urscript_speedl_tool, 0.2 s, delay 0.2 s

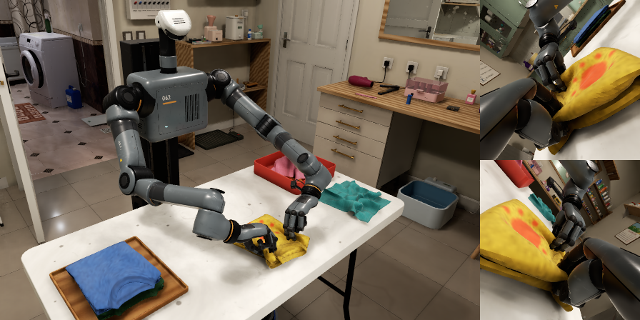R 100 707 852, 47 88 -3, 78 -39 49, 0, tips 18 42 121, 25 60 125, 6 59 124, -14 42 56. L 195 708 937, -7 91 -40, 61 36 71, 2, tips 17 -41 121, 25 -60 124, 6 -59 123, -14 -43 56. Base. Camera 735, 2 43 90, 100 -4 0

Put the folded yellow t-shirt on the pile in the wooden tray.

speedl(in_tool([-0.001, 0.015, -0.038, -0.08, -0.13, -0.03]), a=5) # right
rq_move(254) # right
set_thumb([0.000, -0.006, 0.006]) # right
set_index([0.000, 0.005, 0.003]) # right
set_middle([0.000, 0.000, 0.000]) # right
set_ring([0.000, 0.000, 0.000]) # right
speedl(in_tool([0.004, -0.011, -0.041, 0.07, -0.13, 0.05]), a=5) # left
rq_move(255) # left
set_thumb([0.000, 0.000, 0.000]) # left
set_index([0.000, 0.000, 0.000]) # left
set_middle([0.000, 0.000, 0.000]) # left
set_ring([0.000, 0.000, 0.000]) # left
set_base([0.000, 0.000, 0.00])
